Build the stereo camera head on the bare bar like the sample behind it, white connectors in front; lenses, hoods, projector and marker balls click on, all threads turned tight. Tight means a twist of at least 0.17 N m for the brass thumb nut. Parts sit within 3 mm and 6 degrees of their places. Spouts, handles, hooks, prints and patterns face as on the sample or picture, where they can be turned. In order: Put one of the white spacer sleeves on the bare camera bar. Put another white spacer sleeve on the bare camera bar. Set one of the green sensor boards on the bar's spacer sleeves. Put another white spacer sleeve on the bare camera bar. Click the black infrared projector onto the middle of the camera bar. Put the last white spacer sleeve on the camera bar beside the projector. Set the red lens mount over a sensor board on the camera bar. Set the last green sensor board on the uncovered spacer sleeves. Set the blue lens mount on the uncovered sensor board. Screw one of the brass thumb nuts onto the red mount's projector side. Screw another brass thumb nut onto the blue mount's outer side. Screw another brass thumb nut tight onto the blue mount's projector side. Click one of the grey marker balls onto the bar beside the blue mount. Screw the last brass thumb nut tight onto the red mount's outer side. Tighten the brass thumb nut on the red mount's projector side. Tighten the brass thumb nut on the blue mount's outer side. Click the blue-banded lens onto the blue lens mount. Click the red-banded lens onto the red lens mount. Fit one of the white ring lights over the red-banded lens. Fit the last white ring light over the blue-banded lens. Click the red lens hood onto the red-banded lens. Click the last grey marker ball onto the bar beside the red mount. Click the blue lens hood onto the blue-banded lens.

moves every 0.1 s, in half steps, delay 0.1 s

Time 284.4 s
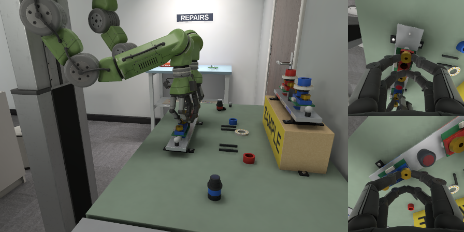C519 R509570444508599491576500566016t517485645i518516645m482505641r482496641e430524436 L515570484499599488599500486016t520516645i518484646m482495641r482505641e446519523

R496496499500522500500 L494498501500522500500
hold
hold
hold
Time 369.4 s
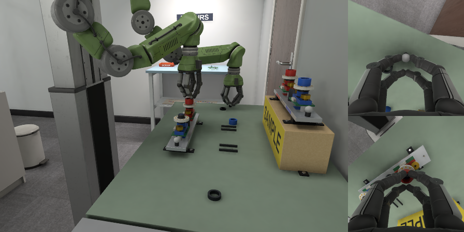C519 R514556481499600500572501570000t518495647i518511646m482507648r482493648e452519443 L573584544500600500599500512013t519514646i518485646m482494642r482505642e496518536

R496510501i500495500
R496512499i500495500
R495516497t500506497i500492496m500490495r500511495
R495520497t500511494i500485492m500483491r500518491
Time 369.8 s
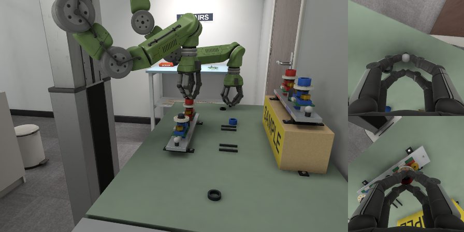C519 R514557481501600500572499570000t518495647i518508647m482506647r482493648e452520443 L573584544500600500599500512013t519514646i518485646m482494642r482505642e496518536

R495524495t500509495i500488493m500486493r500515493
R495526495t500507497i500490495m500488495r500512495 L500500500
R495528495t500507497i500489495r500513495
Ri500487494m500486494r500514494
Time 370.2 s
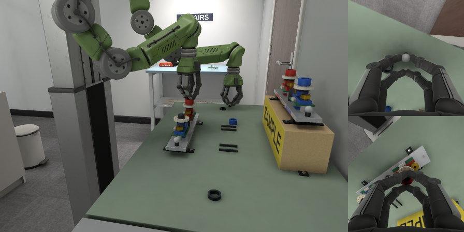C519 R514557481502600500572498570000t518497645i518509646m482505646r482494646e451520443 L572584544500600500599500512013t519514646i518485646m482494642r482505642e496518536

R495528495t500508497i500486494m500485494r500516494
Rt500509496i500485493m500483493r500517493
Rt500510495i500483492m500482492r500518492
Rt500511495i500482492m500481491r500519491
R495522497t500512494i500481490m500480490r500521490
R495516497i500480490m500479489r500522489
R497512497t500513493i500478489m500478488r500523488
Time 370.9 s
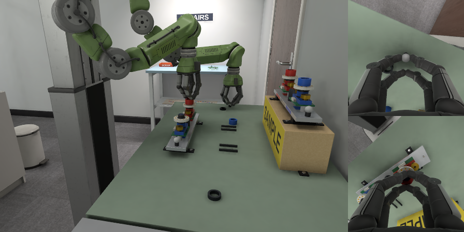C519 R514557481502600500572499570000t518498645i518509646m482505646r482494646e451520443 L572584544500600500599500512013t519514646i518485646m482494642r482505642e496518536

R498506499
R498500499t500507496i500485492m500485492r500516492
R498496499t500500499i500493497m500495497r500506497e500486500 Le500502500
R498488499t500489501i500505500m500509500r500492500 L498496499
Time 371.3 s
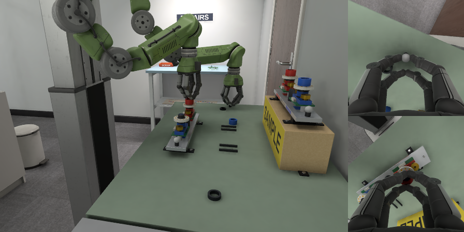C519 R514557481500600500572500570000t518497645i518508646m482505646r482494646e452519443 L573584544500600500599500512013t519514646i518485646m482494642r482505642e496519536

R500480500500496500500t500483501i500512501m500515501r500485501 L498492499
R513482501500486500500t500480501i500518501m500519501r500481501e514480507 L498486499e500500500
R530490503500476500500t500482501i500519501m500519501r500481501 L498480499
R555496508500460500500t500489500e544474521 L498474500e502500500
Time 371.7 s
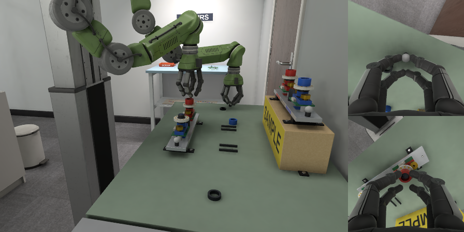C519 R516554481500600500567500575028t518477647i518521647m482521647r482479647e454515444 L573582544500600500599500512013t519514646i518485646m482494642r482505642e496518536

R575498513500444500500i500507500 L498472500
R586500515500436500500 L500472500
R590504516501434498500 L498478499
R590520516501432498500 L498486499
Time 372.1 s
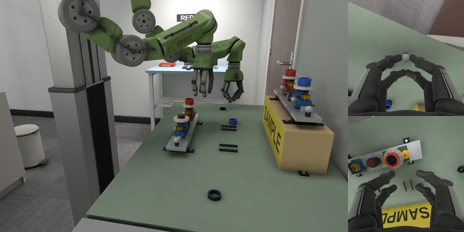C519 R533554484499600499531501595045t518470647i518530647m482530647r482470647e469510451 L573577544500600500599500512013t519514646i518485646m482494642r482505642e496518536

R590542514501432498500 L498492499
R590564514501432498500
R590580514501432498500
R579582512501440498500
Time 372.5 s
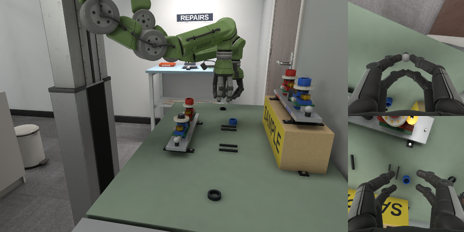C519 R552565488498600499482500598045t518470647i518531647m482531647r482470647e485506457 L573576544500600500599500512013t519514646i518485646m482494642r482505642e496518536

R566574511501450496500e536492512 Le502488500
R543552507501466496500e542486515 Le502490500
R521526501501482498500
R506508499
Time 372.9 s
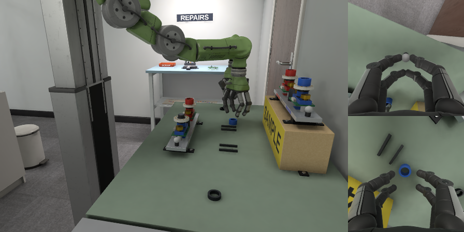C519 R565579490499600499452500588045t518470647i518531647m482531647r482470647e495502460 L573576544500600500599500512013t519514646i518485646m482494642r482505642e496517536

hold
hold
hold
hold
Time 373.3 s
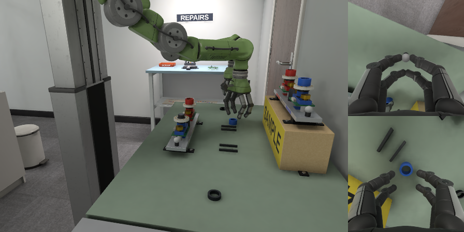C519 R565579490500600500451500587045t518470647i518531647m482531647r482470647e495503460 L573576544500600500599500512013t519514646i518485646m482494642r482505642e496517536

hold
hold
R496504499e500514500 Le502512501
R494510499
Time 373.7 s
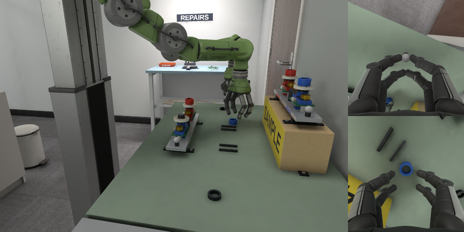C519 R565580490500600500451500587045t518470647i518531647m482531647r482470647e495504460 L573576544500600500599500512013t519514646i518485646m482494642r482505642e496518536

R494522499
R496524499t500503500i500496500m500496500r500504500
R496524499t500508500i500491500m500491500r500509500
R498514499t500510500i500494500m500494500r500506500
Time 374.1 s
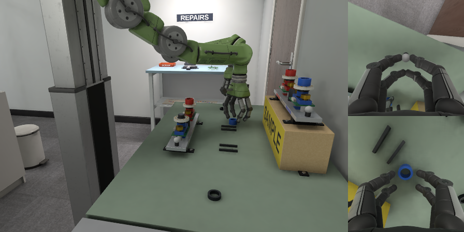C519 R565584490500600500451500587042t518471647i518529647m482529647r482471647e495505460 L573576544500600500599500512013t519514646i518485646m482494642r482505642e496518536

R498506499t500505500i500494500m500494500r500506500
Ri500497499m500497499r500503499
Rt500505498i500489497m500491497r500510497
Rt500511496i500483494m500484494r500516494
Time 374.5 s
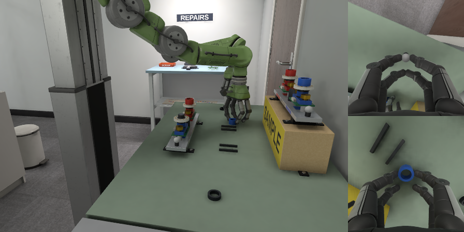C519 R565586490500600500451500587030t518477647i518523647m482520646r482480646e496505460 L573576544500600500599500512013t519514646i518485646m482494642r482505642e496518536

Rt500514495i500479493m500482493r500518493
Ri500480493m500488495r500512495
Rt500515495i500479493m500493498r500507498
Rt500514495i500480493m500496499r500504499
Rt500513496i500481494m500497500r500503500
Rt500512496i500483494m500499500r500501500
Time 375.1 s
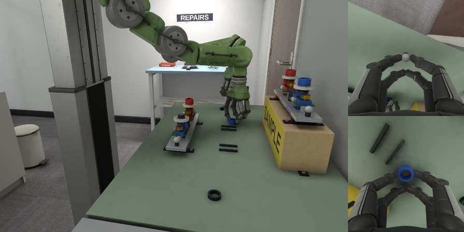C519 R565586490500600500451500587027t518478646i518522646m482507642r482493642e496505460 L573576544500600500599500512013t519514646i518485646m482494642r482505642e496518536

Rt500510497i500485496m500501501r500499501
R495498497t500509497i500487496m500502501r500498501
Rt500508498i500489497m500503501r500496501
Rt500507498i500490497m500504501r500496501
Rm500504501r500496501
Rt500507498i500491498m500503501
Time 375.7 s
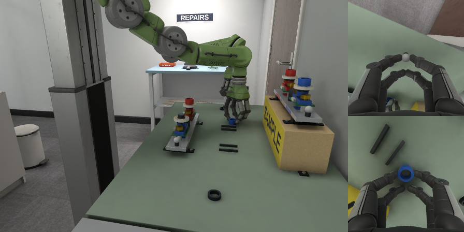C519 R565586490500600500451500587028t518478647i518522647m482511644r482489644e495505460 L573576544500600500599500512013t519514646i518485646m482494642r482505642e496518536

R498494499t500508498i500489497m500499500r500501500 L495490497500496500500
R498490499t500510497i500486496m500497499r500503499 L490478494500492500500
R495472497m500496499 L480470484500476500500
R492448494t500509497i500487496m500499499 L460466470500454500500
R477426481t500508498i500488497m500501501r500499501 L445470457500434500500
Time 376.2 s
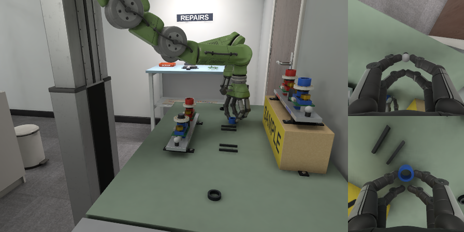C519 R565583490500600500451500587028t518478647i518522647m482510643r482491643e494506460 L571572543500600500598500520013t519514646i518485646m482494642r482505642e494518536

R455408463t500507498i500490497m500504501r500497501 L432484448500416500500
R432404444t500506498i500491497r500496501 L427494441500408500500
R416406429t500505498i500492498m500504501r500496501 L424500440498404500500
R407426419 L424500440498404500500
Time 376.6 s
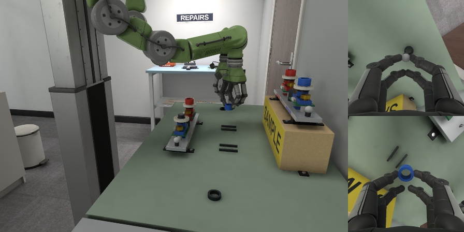C519 R554563481501600500451500587028t518478647i518522647m482512644r482488644e479510451 L556568531501600500565499576013t519514646i518485646m482494642r482505642e478523533

R405450419t500508498i500489497m500499500r500501500 L425500442498404500500
R403474418t500511497i500485495m500494498r500506498 L427500441498404500500
R403490418t500512496i500483494m500492497r500508497 L427500443498404500500
R403498418t500511496i500484495m500495498r500505498 L425500441498404500500
